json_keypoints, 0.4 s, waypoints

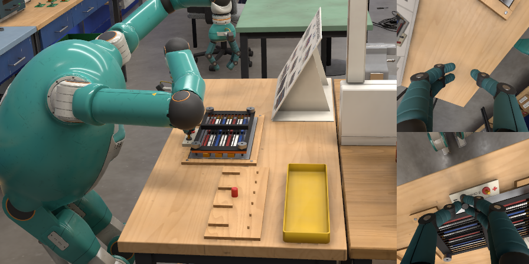R 357 -59 52, 5 4 -100, 33 94 6, 3, tips 0 -10 144, 12 9 146, -12 11 146. L 448 295 126, -1 0 -100, -93 -36 1, 28, tips 0 23 145, 12 -22 146, -12 -23 147. Base. Camera 575 -1830 779, -10 92 -39, 100 8 -6
{"right": {"points": [350.4, -64.2, 171.4, 353.0, -69.7, 51.1, 360.5, -48.3, 52.4], "thumb": [0.0, -10.1, 144.4], "index": [11.5, 8.6, 145.6], "middle": [-11.5, 10.8, 146.0]}, "left": {"points": [449.5, 294.1, 246.1, 426.0, 285.9, 126.3, 470.9, 303.2, 126.0], "thumb": [0.0, 23.0, 145.1], "index": [11.5, -21.8, 146.1], "middle": [-11.5, -22.6, 146.8]}, "base": [0.0, 0.0, 0.000]}

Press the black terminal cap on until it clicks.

{"right": {"points": [350.4, -64.3, 164.2, 353.5, -68.5, 43.9, 360.1, -49.6, 45.1], "thumb": [0.0, 3.7, 137.7], "index": [11.5, 0.5, 141.7], "middle": [-11.5, -3.0, 139.4]}, "left": {"points": [449.5, 294.1, 246.1, 426.2, 286.0, 126.3, 470.8, 303.1, 126.0], "thumb": [0.0, 23.1, 145.0], "index": [11.5, -21.9, 146.1], "middle": [-11.5, -22.5, 146.9]}, "base": [0.1, 0.0, 0.000]}
